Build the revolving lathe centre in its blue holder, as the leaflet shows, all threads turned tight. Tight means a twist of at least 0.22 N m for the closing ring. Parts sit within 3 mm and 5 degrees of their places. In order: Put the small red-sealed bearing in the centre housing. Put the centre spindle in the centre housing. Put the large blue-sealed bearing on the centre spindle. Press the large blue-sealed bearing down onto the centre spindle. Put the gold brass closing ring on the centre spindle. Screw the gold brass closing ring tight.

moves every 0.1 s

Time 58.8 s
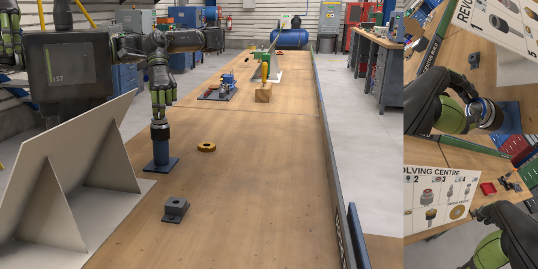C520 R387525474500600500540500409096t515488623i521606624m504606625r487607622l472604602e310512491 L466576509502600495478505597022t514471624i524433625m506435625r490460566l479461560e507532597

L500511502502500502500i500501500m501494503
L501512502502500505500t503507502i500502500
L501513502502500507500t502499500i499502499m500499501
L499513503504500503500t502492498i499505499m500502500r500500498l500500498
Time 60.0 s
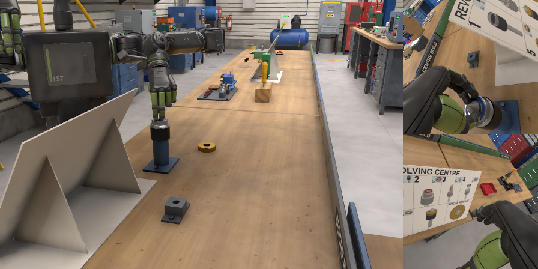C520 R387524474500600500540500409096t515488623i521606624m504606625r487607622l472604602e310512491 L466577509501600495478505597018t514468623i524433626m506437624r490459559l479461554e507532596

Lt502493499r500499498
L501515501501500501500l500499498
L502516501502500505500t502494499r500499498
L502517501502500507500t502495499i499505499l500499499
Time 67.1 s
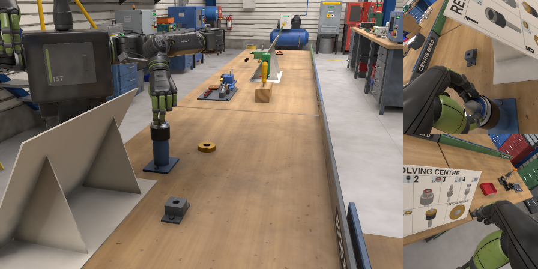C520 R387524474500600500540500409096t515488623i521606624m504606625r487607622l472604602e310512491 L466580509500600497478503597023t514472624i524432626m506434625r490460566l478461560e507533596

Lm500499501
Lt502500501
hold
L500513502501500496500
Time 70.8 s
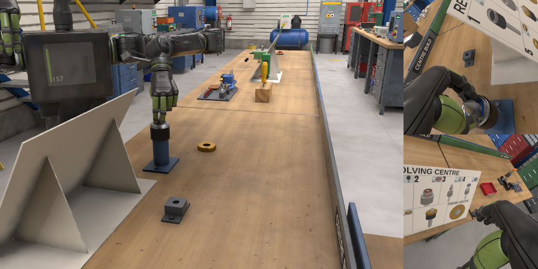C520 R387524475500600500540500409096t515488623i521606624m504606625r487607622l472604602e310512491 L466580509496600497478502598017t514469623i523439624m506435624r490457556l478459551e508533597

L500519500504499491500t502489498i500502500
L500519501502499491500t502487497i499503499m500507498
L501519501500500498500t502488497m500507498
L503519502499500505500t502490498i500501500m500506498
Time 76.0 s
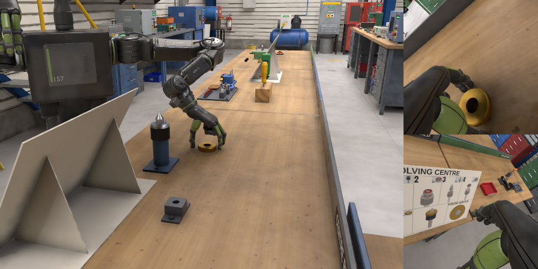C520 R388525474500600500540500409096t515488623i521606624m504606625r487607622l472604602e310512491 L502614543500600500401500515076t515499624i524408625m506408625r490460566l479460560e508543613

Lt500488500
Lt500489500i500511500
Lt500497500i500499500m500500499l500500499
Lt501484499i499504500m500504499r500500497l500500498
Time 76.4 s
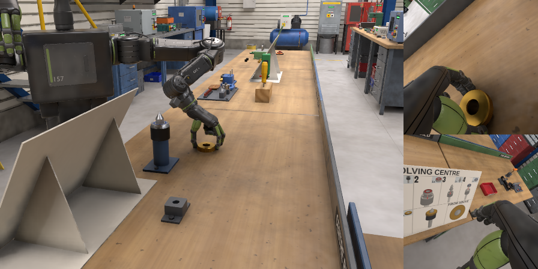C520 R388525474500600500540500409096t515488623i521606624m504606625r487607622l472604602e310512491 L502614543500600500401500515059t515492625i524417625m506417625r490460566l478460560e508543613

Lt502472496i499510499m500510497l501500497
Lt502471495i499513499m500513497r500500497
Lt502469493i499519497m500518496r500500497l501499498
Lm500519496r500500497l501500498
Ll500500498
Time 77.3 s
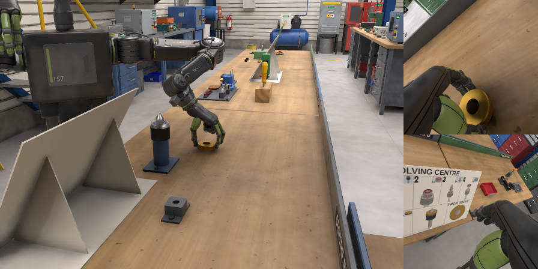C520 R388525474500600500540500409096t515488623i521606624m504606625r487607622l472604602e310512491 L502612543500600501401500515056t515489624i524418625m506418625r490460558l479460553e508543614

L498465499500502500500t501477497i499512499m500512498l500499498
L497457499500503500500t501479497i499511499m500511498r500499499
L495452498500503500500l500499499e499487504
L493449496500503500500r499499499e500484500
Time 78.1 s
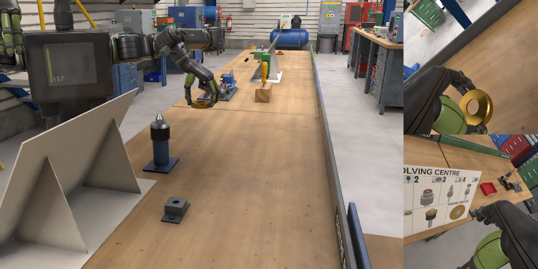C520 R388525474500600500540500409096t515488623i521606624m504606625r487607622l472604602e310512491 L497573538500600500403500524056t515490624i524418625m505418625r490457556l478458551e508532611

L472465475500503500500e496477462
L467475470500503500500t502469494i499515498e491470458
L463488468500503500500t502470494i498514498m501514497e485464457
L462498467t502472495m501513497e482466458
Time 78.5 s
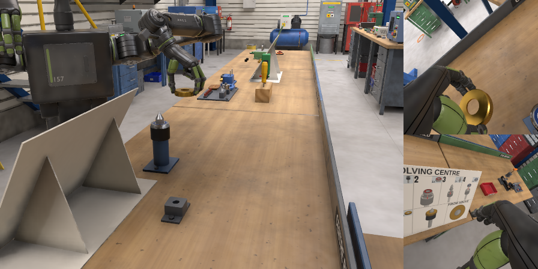C520 R388525474500600500540501408096t515488623i521606624m504606625r487607622l472604602e310512491 L483563525500600501404500528056t515490624i524418625m506418625r489457556l478458551e504519594

L465505469499502500500t502474496i498513499e482478459
L469509473499503500500t501475496i499512499m500512498e484490463
L475510478500503500500e487497469
L482509484500503500500t501476497m500511498e490500477
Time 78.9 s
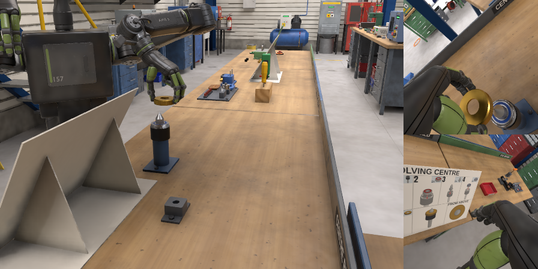C520 R387525474500600500540500409096t515488623i521606624m504606625r487607622l472604602e310512491 L470567513500600501405500532057t515490624i524418625m506418625r489457556l478458551e497513577

L488505490i498512499
L492503495
Lt502475496m500512497
Lt502472495i499514498m500514497
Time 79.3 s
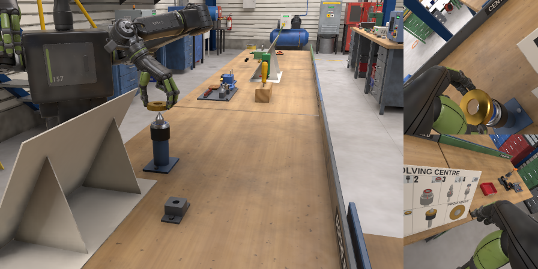C520 R387525474500600500540500409096t515488623i521606624m504606625r487607622l472604602e310512491 L466569509500600500406500533057t515490625i524418625m506418625r489457556l478458551e495513573

L500498501500501500500t502470494i499515498
Lt502469494i498516498m500515497
Li498515498
L500502501t502471495
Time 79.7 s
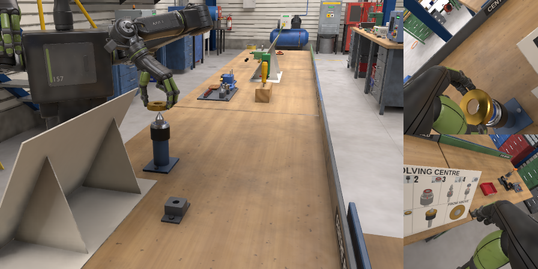C520 R387525474500600500540500409096t515488623i521606624m504606625r487607622l472604602e310512491 L466569509500600501406500534056t515489624i524418625m506418625r489457556l478458551e495513573

L501508501i498514498m500514497
L501513501t502473495m500513497
L500516501t501474496i499513499
L500516501499500500500t501475496i499512499m500512497
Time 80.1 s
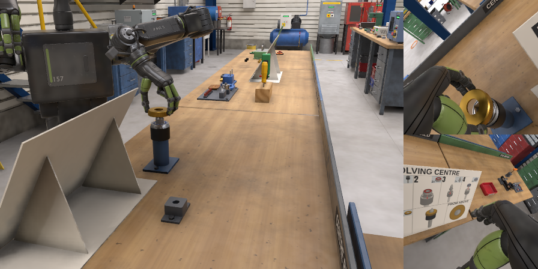C520 R387525474500600500540500409096t515488623i521606624m504606625r487607622l472604602e310512491 L467573509500600501406500534056t515490624i524418625m506418625r489457556l478458551e496516572

L500515501
L500513501t501476497m500512498
L499510501
L499505501t501474496i498513499
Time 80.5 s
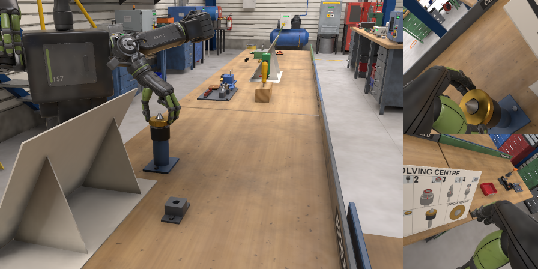C520 R387525474500600500540500409096t515488623i521606624m504606625r487607622l472604602e310512491 L467580509500600500406500534057t515490625i524418625m506418625r489457556l478458551e497519571

L499501501t502472495i498514498m500514497
Lt502470494i498515498
L499499501500500501500t503469494i499516498m500516496
hold
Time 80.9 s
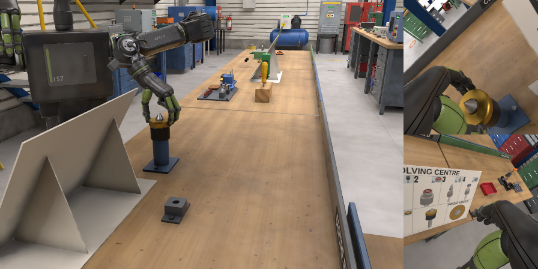C520 R387525474500600500540500409096t515488623i521606624m504606625r487607622l472604602e310512491 L467581509500600500406500534056t515489624i524418625m505418625r489457556l478458551e497520571

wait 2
Ri501500500r500492501l500499501
Ri502500500m501500500r500462496l502480507
Rm502500500r502437471l505448498
Ri502500500m502500500r502446450l507437471
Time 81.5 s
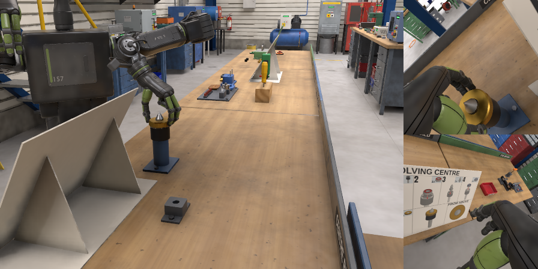C520 R387525474500600500540500409096t515488623i522605624m504606625r487582621l473593607e310512491 L467581509500600500406500534056t515489625i524418625m505418625r489457556l478458551e497520571

Rr502473451l505458452
Rr501495472
Rl500500482
hold
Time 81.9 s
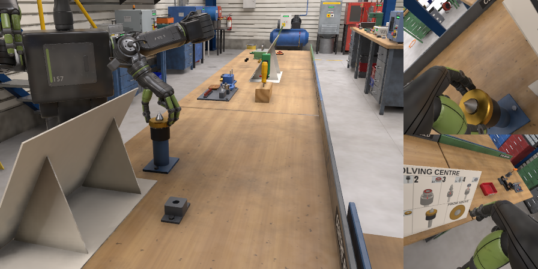C520 R387525474500600500540500409096t515488623i524605624m506606625r490540568l478539562e310512491 L467581509500600500406500534056t515489625i524418625m505418625r489457556l478458551e497520571

Rr500500498l501500498 L499499500500512500500t502472495i498515498m501514497e504499509
L499500500500533500500t502473495i498514498
Rr500500499 L499500501500548500500t502474496i498513499m501513498
L499500501500552500500t503475496e520512547
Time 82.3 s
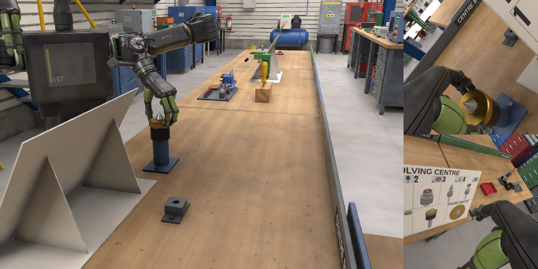C520 R387525474500600500540500409096t515488623i524605624m506606625r490540566l479539560e310512491 L467581509500600500428500569056t515489624i524418625m506418625r489457556l478458551e502521582

L499500501500552500500
L499500501500549500500e511511539
L499500501500545500500t502472495i499515498m500514497
L499500501500542500500t502471495e504506520
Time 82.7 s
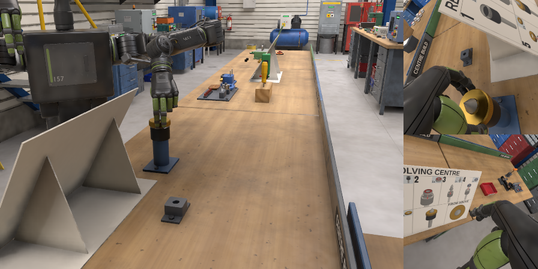C520 R388525474500600500540500409096t515488623i524605624m506606625r490540566l479539560e310512491 L467581509500600500484500599057t516489624i523418625m506418625r489457556l478458551e507526598

L499500501500540500500
L499500501500538500500
L499500501500538500500t501472495
L499500501500539499500i498514498e501519486
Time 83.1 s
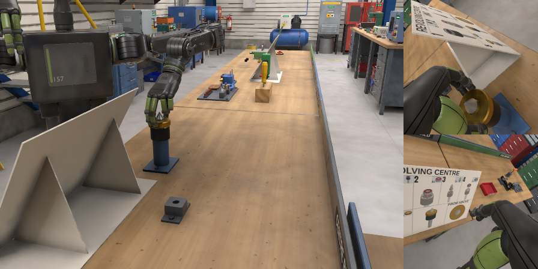C520 R387525474500600500540500408096t515488623i524605624m506606625r490540566l479539560e310512491 L467581509499600500548501588056t516489625i524418625m506418625r489457556l478458551e507529600

L499501501500544499500e500526478
L499501501500549499500
L499501501500552499500
L499501501501553499500
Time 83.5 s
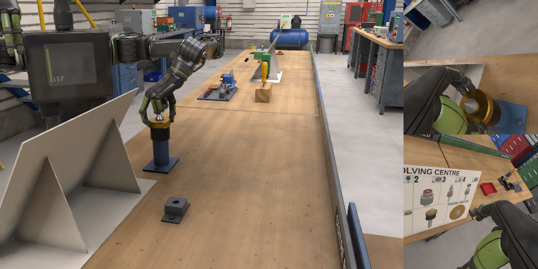C520 R387525474500600500540500409096t515488623i524605624m506606625r490540566l479539560e310512491 L467581509500600499593501536056t516489625i523418625m506418625r489457556l478458551e506537588

L499500501501554499500t500473495e483501451
L499501501501553499500t500476496i499513499m501512498e480495454
L499501502500540499500t500489499i500506500m500505499
L499500501500519499500t500501500i500499500m500499500
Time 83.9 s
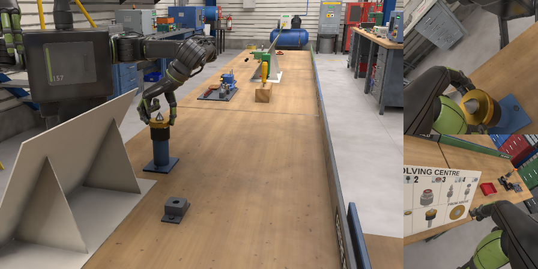C520 R387524474500600500540500409096t515488623i524605624m506606625r490540566l479539560e310511491 L467581509498600499594501466057t516490624i524418625m506418625r489457556l478458551e500537571

L500500501501507498500t500502500i500497500m500497500
Lt499504500i499495500m500495500
Lt499507500i500491500m500491500r500502502l500501501
Lt499506500i500494500m500493500r500502506l501502505
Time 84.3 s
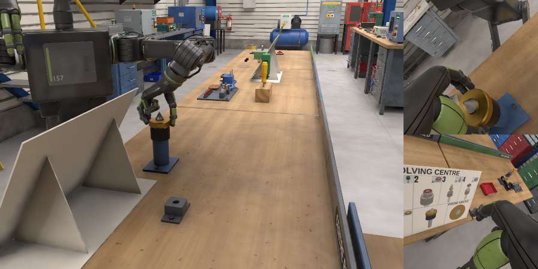C520 R387525474500600500540500409096t515488623i524605624m506606625r490540566l479539560e310511491 L467581509499600500592501460067t516495624i523412625m506413625r490458556l478458551e499537569

Lt499503500r500500505l500501503
Lm501500500r500500504l501502505
L499499502l501501504
L500499502t500499500r500500502l501501504
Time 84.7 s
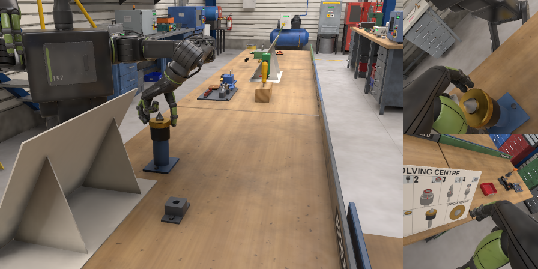C520 R387525474500600500540500409096t515488623i524605624m506606625r490540566l479539560e310511491 L467581509500600500592500460074t515498624i523409625m506409625r490459562l478460556e499537569

L500499502r500500502
Lr500500502l500500502
Lr500500502
Lr500500502
L500499501500493500500
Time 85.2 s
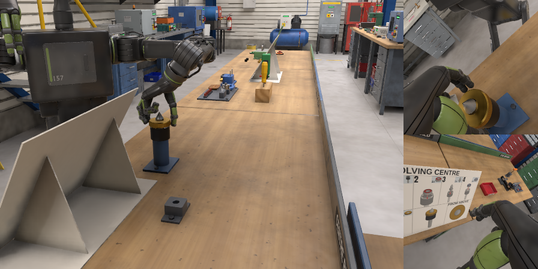C520 R387525474500600500540500409096t515488623i524605624m506606625r490540566l479539560e310511491 L467581509500600500592500460073t515497624i523409625m507409625r490459565l478461560e499537569

L500499501499472500500r500501501e511498521
L500499501499453500500
L500499502499446500500e518498547
L500498502499446501500
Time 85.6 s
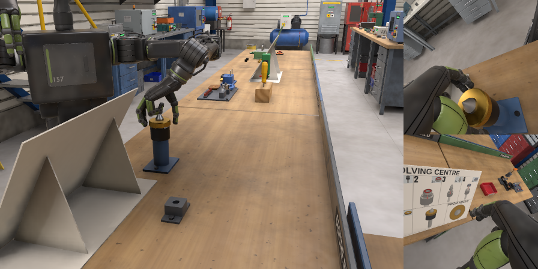C520 R387525474500600500540500409096t515488623i524605624m506606625r490540566l479539560e310512491 L467582509501600500598499518073t515497624i523409625m507409625r490460566l478461560e505536583

L499498501499448501500
L499499500499451501500e506489535
L498498500499455501500
L498498500499459501500
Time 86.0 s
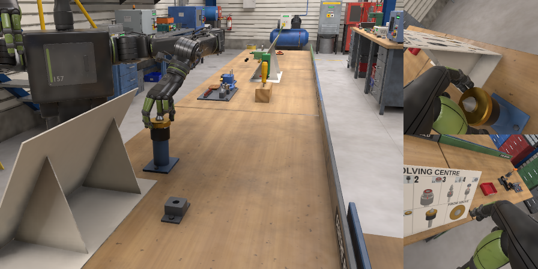C520 R388525474500600500540500409096t515488623i524605624m506606625r490540566l479539560e310512491 L468582509500600500567500574073t515497624i523409625m507409625r490460566l478461560e508532599

L498499501500461500500
L499499501500461500500e498488501
L499499500500461500500
L499498500500458500500e498500484
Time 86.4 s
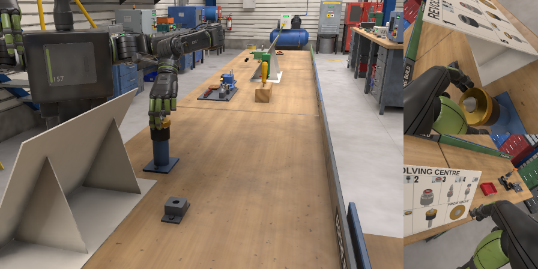C520 R388525474500600500540500409096t515488623i524605624m506606625r490540566l479539560e310512491 L467582510500600500515500599073t515497624i523409625m507409625r490460566l478461560e507528600

L499498500500454500500e498510474
L499499500499450501500t500493500i500508500m500507500
L499499500499447501500t500496500i500502500m500502500
L499498500500450500500t500486500i500507500m500507499r500500498l501500498
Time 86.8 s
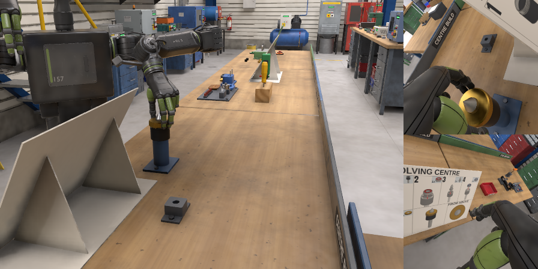C520 R388525474500600500540500409096t515488623i524605624m506606625r490540566l479539560e310512491 L467582509499600499439500579064t515493624i523414625m507414625r490460566l478461560e505529586

L499498500500468499500t500496500i500505500m500505500r501500500l501500500
L499499501501491499500t500501500
L500500501501521500500t501496500i500502500m500502500r500500501
L500500502501544500500t502482499i500506500m500507499r499499498l500500498
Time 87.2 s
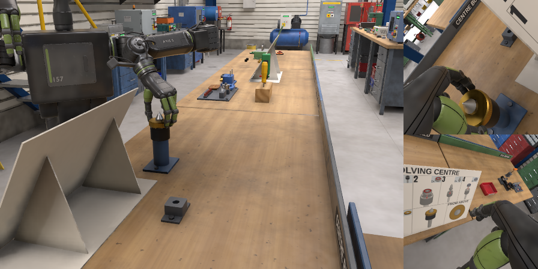C520 R387525473500600501540500409096t515488623i524605624m506606625r490540566l479539560e310512491 L467581509500600500428500570060t515492625i524417625m506416625r491460566l479461560e504529582

L500500503500553500500t501470495i499512499m500512497r500500497
L500499502500553500500t501467494i499515499m499515497r500500497l500500497e509505541
L500499501500549500500t500468493i498517498m499517496r500500497l501500497
L500499500500544500500i498518498m500518496r500500497
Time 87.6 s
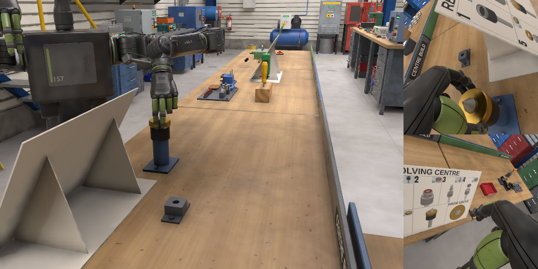C520 R387524474500600500540500409096t515488623i524605624m506606625r490540566l479539560e310512491 L467582509500600500496500600056t517488625i524417625m506416625r490460562l479461557e508532598

L500499500500542500500r500500497l501499498
L500499501499542500500t499468493r500500497l500500498
L500499501499541501500e499501492
L500500501500543500500t499471494i499516498m500515497r500499497l500500498
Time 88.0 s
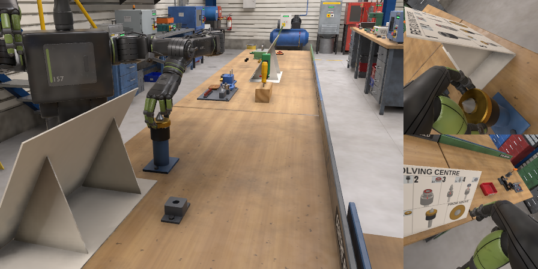C520 R388525474500600500540500409096t515488623i524605624m506606625r490540566l479539560e310512491 L467582509500600500555500584056t516488625i524417625m506417625r490460559l479461554e508534599

L500500500500546500500t499472494i499515498l500499498
L500500500501548500500t499474495i499514498m500514497
L500500500501552500500t499475496i499513499m500513498r499499499l500499499e490504459
L500500501500555500500t499476496i499512499l500499499
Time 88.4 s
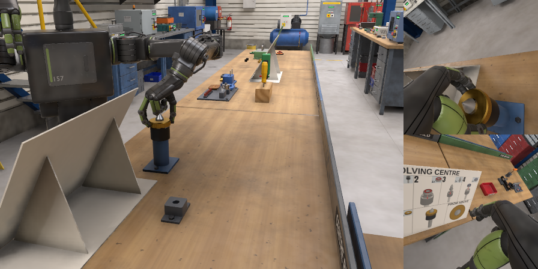C520 R387525474500600500540500409096t515488623i524605624m506606625r490540566l479539560e310511491 L467582509500600500596500527056t515488625i524417625m506417625r490459557l479460552e506537586

L499499501500555499500r499499499
L499499501501548499500t499486499i499507500m500508499r500499500e480497456
L499499501501528500500t500498500i500501500m500502500r501500500
L499499501500502499500t500502500i500498500m500498500l500501501
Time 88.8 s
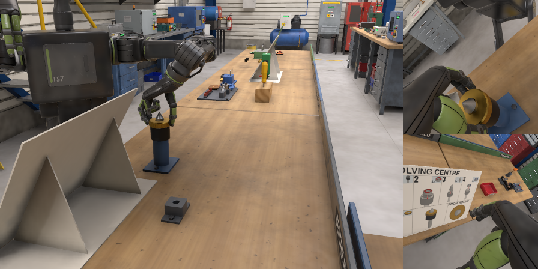C520 R387525474500600501540501408096t515488623i524605624m506606625r490540566l479539560e310512491 L467582509499600499593501463058t515490625i524417625m506417625r490458557l478459551e499536570

L499499501500473499500t500503500i500496500m500496500r500501500
L500500501500453500500t500508500i500492500m500492500r500501502
L500499502500446501500t501508500r500502503l500500503e517497545
L500499502500445501500t500505500i499496500m500497500r500501506l501501503
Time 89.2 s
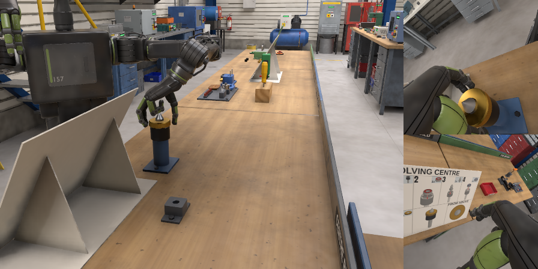C520 R388525474500600500540500409096t515488623i524605624m506606625r490540566l479539560e310512491 L467582509500600500598500519072t515497625i525410626m506409625r491460558l478460553e505536584

L499498501499446500500t500501500r500500504
L498498500499448500500t500499500r500501503l501501505e506488536
L498498500499453501500r500500502
L499498500499459501500
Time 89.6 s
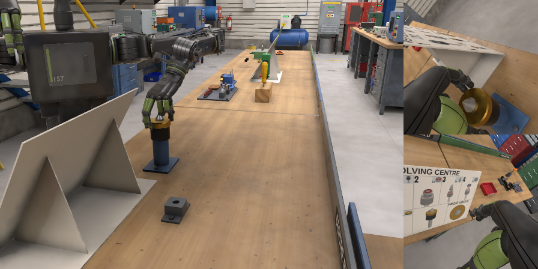C520 R387524474500600500540500409096t515488623i524605624m506606625r490540566l479539560e310512491 L467582509500600500557500582074t515498625i523409626m506409625r491461563l479461558e508532599

L499499501500461501500r500500502
L499499501500460501500
L499499501500460500500r499500502
L499498500500458500500e498498483
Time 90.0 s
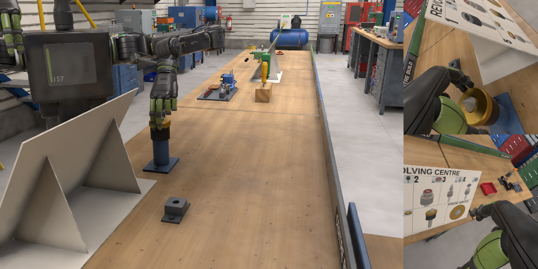C520 R388525474500600500540500409096t515488623i524605624m506606625r490540566l479539560e310512491 L467582510500600500502500600074t515498625i523409626m506409625r490461565l479461559e507530600

L499498499500453500500
L498499499499449500500t500491500i500510500m500511500
L498499500499446500500t500489500i500511500r500499500
L499498500500454500500t500490500i500510500m500505500
